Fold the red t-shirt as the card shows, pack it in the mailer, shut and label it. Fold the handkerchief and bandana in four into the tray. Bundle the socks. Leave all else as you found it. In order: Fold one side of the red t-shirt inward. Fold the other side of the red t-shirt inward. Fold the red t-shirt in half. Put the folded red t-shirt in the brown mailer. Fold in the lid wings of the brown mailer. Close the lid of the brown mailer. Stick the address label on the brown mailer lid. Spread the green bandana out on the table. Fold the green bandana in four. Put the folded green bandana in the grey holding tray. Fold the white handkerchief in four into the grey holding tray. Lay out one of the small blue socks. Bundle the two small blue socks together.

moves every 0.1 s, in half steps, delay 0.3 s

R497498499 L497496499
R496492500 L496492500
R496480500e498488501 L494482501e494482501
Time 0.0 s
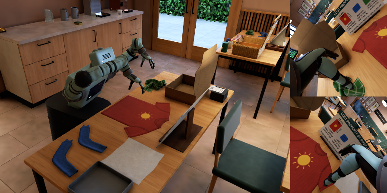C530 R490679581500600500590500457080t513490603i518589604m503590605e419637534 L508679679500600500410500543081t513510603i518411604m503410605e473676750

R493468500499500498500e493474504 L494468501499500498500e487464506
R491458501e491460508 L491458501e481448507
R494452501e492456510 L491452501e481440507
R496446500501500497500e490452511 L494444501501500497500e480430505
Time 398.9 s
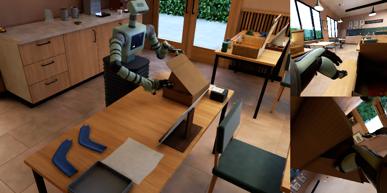C530 R561705658588490453547500588000t512533603i516542604m504542605e450667648 L587682743531565431406530486022t513478605i518444606m504443606e549707828

L491444489526524493500t500494500i500507500m500506500e549468452
L490446485526524493500t500494499i500508499m500506499e544468444
L488450484524524495500t500494499m500506499e538468440
L486458481524524495500t500495500m500505500
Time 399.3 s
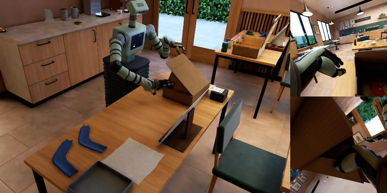C530 R561705658588490453547500588000t512533603i516542604m504542605e450666648 L585670741523577440407535510006t513471605i518453606m504451606e558702820

L482460473526524493500m500504500
L476462457526524493500t500496500m500503500
L469464442526524493500t500496498i499503499m500501499
Rm501485491 L461468431524524495500t501492497i499506498m500502499
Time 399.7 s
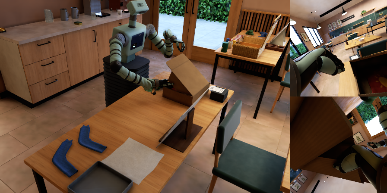C530 R561705658588490453547500588000t512533603i516542604m504542605e450667648 L583662736518585451412536531000t513467605i518457605m504456605e565694806

L457472420523524493500t501494498i499505498
L455478417522522494500t501496499i500504499m500501500e506442431
L455482417517520496500e518432450
L460490423515516495500e518434460
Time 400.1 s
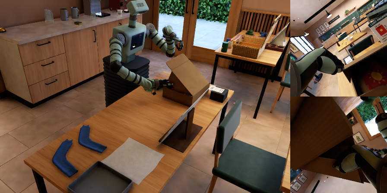C530 R561705658588490453547500588000t512533603i516542604m503542605e450667648 L575656721514593466421532553000t512465604i518458605m504458605e567684786

L463498429513514497500e514438467
L463502429511512498500i499503499e505444466
L464504431509512498500e501446467
L468508435506510500500e498454470
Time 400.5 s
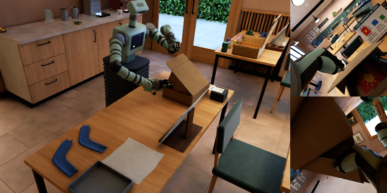C530 R561705658588490453547500588000t512533603i516542604m503542605e450666648 L566654703514596478430526567000t512465604i518458605m504458605e569669775

L473510441503508500500e497454476
L479510455502506499500e501458483
L485508471e502466490
L494504487t501496499e503482497
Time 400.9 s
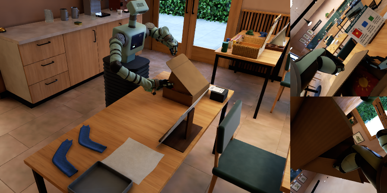C530 R561705658588490453547500588000t512533603i516542604m503542605e450666648 L559657688514598484436522573000t512465604i518458605m504458605e569658768

hold
Li500502499
hold
L498498501
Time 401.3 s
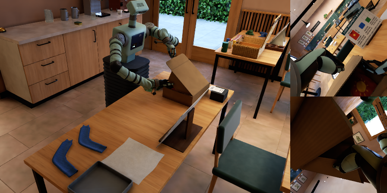C530 R561705658588490453547500588000t512533603i516542604m503542605e450666648 L557658683515598484436522574000t512465605i518458605m504458605e569653767

L500502500501500502500m500501500
L500506497t501496499
L499512496
L498518494t500497499i501500500
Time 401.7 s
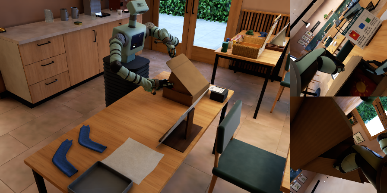C530 R561705658588490453547500588000t512533603i516542604m503542605e450666648 L557659683514598484436521574000t512466605i518459605m504458605e569653766

Rt503528485i500486493m502485490 L498520494i500499500
L497520497i500499500
L495520504
L492518509t501496498
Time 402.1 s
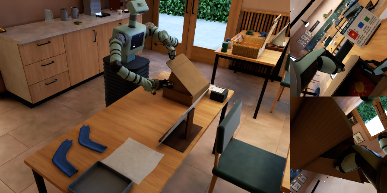C530 R561705658588490453547500588000t512533603i516542604m503542605e450666648 L556664681514598484436521574000t512466605i518460605m504458605e568655766

L486520512496502498500
L483520514495500497500
L483522514492500494500t501495498i500501499m500502499
L488526513489500491500t501491497i500504498m500503498
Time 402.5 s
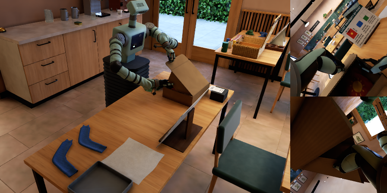C530 R561705658588490453547500588000t512533603i517542604m503542605e450667648 L555668682514597483437522574000t511465604i518459605m504458605e568659767

L491528511487500488500t501492497
L494528508484500485500i500503498
L495530507481500484500m500503499
L497530505481500484500i500502499
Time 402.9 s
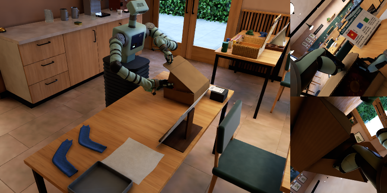C530 R561705658588490453547500588000t512533603i517542604m503542605e450667648 L552673684521595475439532572000t511464603i519460605m504459605e568664770

L500530506481500484500t501495498
L501530504480500483500i500501499
L501528502480500483500t500496498e506510516
L503528500480500483500e506508513
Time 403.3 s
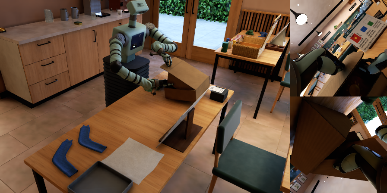C530 R561705658588489453547500588000t512532603i517542604m503542604e451667648 L552679684532587462443549566000t511462602i519460605m503458605e569670775

L507526499480500483500e502510511
L509526498480500483500t501496498e501510510
L509524498480500483500i499502499e500508506
L510522496480500483500t501496499i499504498
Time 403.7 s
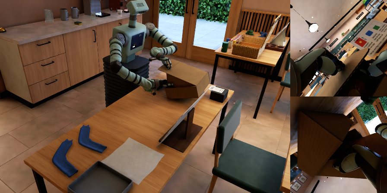C530 R561705658588489453547500588000t513532604i517541604m503541604e451667648 L553684683543575450451566557000t511462602i520460605m503458605e570672778

L510520496481500484500i498504498
Ri500487493m502487492 L510518496485500486500t502497500i499503499m500503499
L509516495488500489500
L507512496491500492500
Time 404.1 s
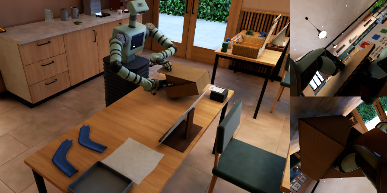C530 R561705658588489453547500588000t513532604i517541604m503541604e451667648 L555688682551561439460579546000t511461602i519462604m503458605e569675779

L506508500t502498500i498504498
hold
hold
hold
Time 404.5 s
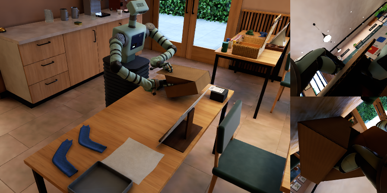C530 R561705658588489453547500588000t513532604i516541604m503541604e451667648 L556689681555553435465585541000t512459602i520459605m503457606e568676779

Rt501530484m501488493
hold
L504500499504500502500
L504494499508500506500
L503490500511498509500i498507498
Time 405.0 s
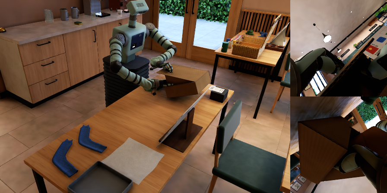C530 R561705658588489453547500588000t513532604i516541604m504541604e451667648 L556689681554553435465585541000t511458602i519458605m503457606e568676779

L500486500512498511500t502499500
L498482501516500512500e508480493
L498480501516500512500t503497499i499505498m501504498e509476492
L500478503515500514500t503495499i499506498
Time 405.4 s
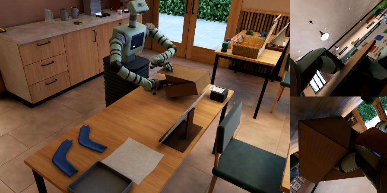C530 R561705658588489453547500588000t513532604i516541604m504541604e450667648 L557688681551561440460579547000t511460602i518459605m503457606e569674779

L500476503515500514500
L500476503516500512500
L497476503516500512500t503499500i500504498m501503498
L497474503515500514500t503500500i500503499
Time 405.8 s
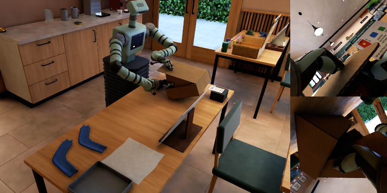C530 R561705658588489453547500588000t512532604i516541604m504542604e450667648 L556684681544573448452568556000t511459603i518458605m503457606e570670777

L497474503515500514500t503499500i499504499
L500474503515500511500t502496499i499506498m500504498
Rm500486491 L500474503513500512500t502498499i499506498e501476486
L501474502515500514500t502499500i499504499m500503499
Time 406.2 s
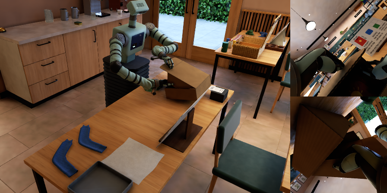C530 R561705658588490453547500588000t512532604i516542604m504542605e450667648 L556679681536583458446555564000t511460603i518457606m504457606e570668775

L501474502515500514500i499503499
L500472500515500511500
L501472502513500509500t503499500i500502499
L500474503512500511500t502502501i500501500m500501499
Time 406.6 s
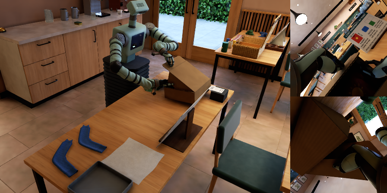C530 R561705658588490453547500588000t512532603i516542604m504542605e450666648 L556675681527591468441542569000t510461603i518459605m503457606e570663772

L500474503512498511500t502503500i501500500
L501472502511500509500
L501474502509500508500t501502500
L500474503508500506500t501500500i500501500
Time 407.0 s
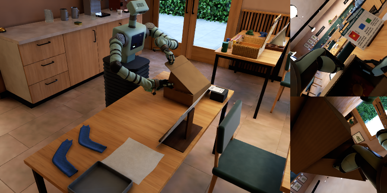C530 R561705658588490453547500588000t512533603i516542604m504543605e450666648 L556670681520596478438530573000t511462604i518458605m503457606e569659769

L500474503505500506500
L498472504
L498474504
L498478507
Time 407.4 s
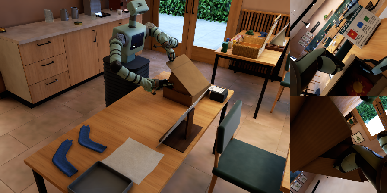C530 R561705658588490453547500588000t512533603i516542604m504543605e450666648 L556665681514598484437521575000t511462603i519458605m503457606e568655767

L498480507i500501500
Rt502528484m501484490 L500484506
L500490506t500501500
hold
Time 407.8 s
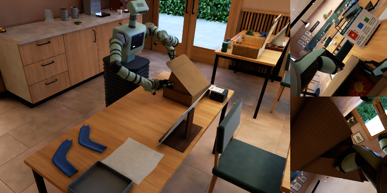C530 R561705658588490453547500588000t512533603i516542604m504543605e450666648 L556660682514598484437521574000t511462603i519458606m503457606e569652766

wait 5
Lt500500499
hold
L500500503
L505520503
L512542505
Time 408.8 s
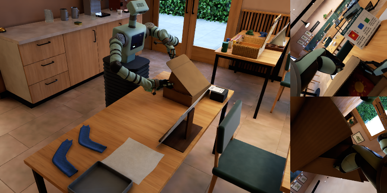C530 R561705658588490453547500588000t511533603i516542604m503543606e450666648 L556659682514598484437521574000t511462602i519459605m503457606e569652766

L510532505501500502500m500501499
hold
hold
hold
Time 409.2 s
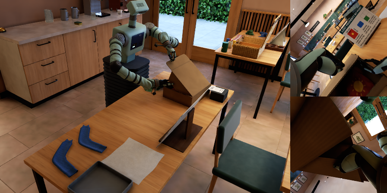C530 R561705658588490453547500588000t511533603i516542604m503543606e450666648 L558666682513598485437520575000t511462602i519459605m503457606e569656768

hold
Rt502522489i500488494m502487492
Rt501509497i500496498m501495497
Rt500499500i499500500m500501500
Ri497501500m500501500
Rt500499500i499502500m500502500
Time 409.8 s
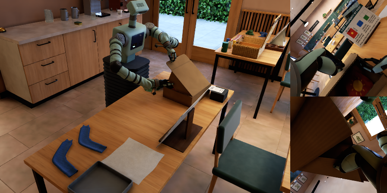C530 R561705658588490453547500588000t512533603i519543604m503543606e450666648 L558666682513598485437520575000t511462602i519459605m503458605e569656768

Rt500499500i500502500
Rt500495500i500505500m500506499
Rt501493500i500506500m500508499
Rt501495501i501506501
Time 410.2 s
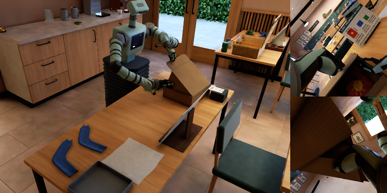C530 R561705658588490453547500588003t511530604i516546605m503546606e450667648 L558666682513598485437520575000t511462602i519459605m503458605e569656768

Rt501499501m501503500
hold
hold
hold
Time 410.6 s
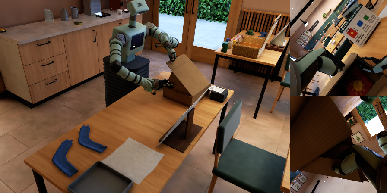C530 R561705658588490453547500588015t512525604i517552605m503553605e450667648 L558666682513598485437520575000t511462602i519459605m503458605e569656768

hold
R498496504500502500500
R495498507503504503500
R491500511504506507500
R486502515505506512500
R483504517507502515500 Li501499500
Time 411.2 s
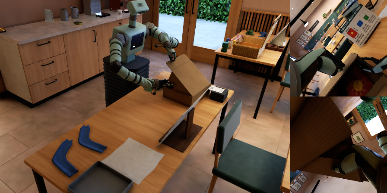C530 R561705658587490452548500588014t512526605i517552606m504553605e450667648 L558666682513598485437520575000t511462602i519459605m503458605e569656768

R482506519509492516500
R482506519510482521500
R486506515509474519500 Lm500501500
R488506510507468515500
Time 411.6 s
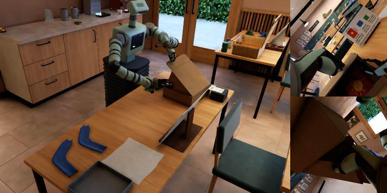C530 R557707661587501450550500587014t513526605i517552606m504553605e446665647 L558666682513598485437520575000t511462602i519459605m503458605e569656768

R494506505504466510500
R498504504501466507500
R501504504500466506500 Lm500501499
R501504504500464506500
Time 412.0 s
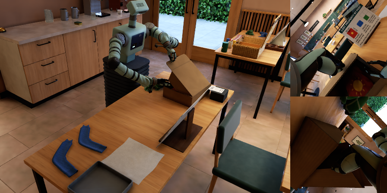C530 R555709663595515472528500596014t513526605i517552606m504553605e450655645 L558666682513598485437520575000t511463602i520460605m503458606e569656768

R501502504500464506500
R503502503501464504500
R506502500500466503500
R510502499498466504500
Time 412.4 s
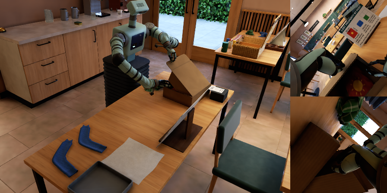C530 R555711665598519498502500600014t513526605i517552606m504553605e459650645 L558666682513598485437520575000t511463602i520460605m503458605e569656768

R515504495500468506500
R520502493500474506500e565518526
R517504496498480504500e567510529
R515498495497486503500e563500527 Lt499500500
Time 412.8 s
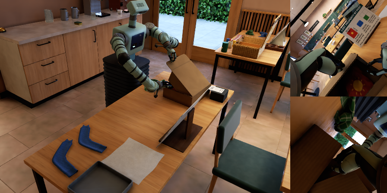C530 R557713664595521524475500597014t513526605i517552606m504553605e470652648 L558666682513598485437520575000t511463602i520460605m503458605e569656768

R509494498497492500500e540500518
hold
R498496504500500500500
hold
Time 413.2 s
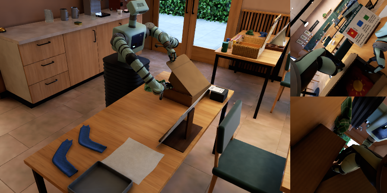C530 R560713663591524535464500593014t513526605i517552606m504553605e482652653 L558666682513598485437520575000t510463602i520460605m503458605e569656768

hold
R500498503
R500500503
R498500504
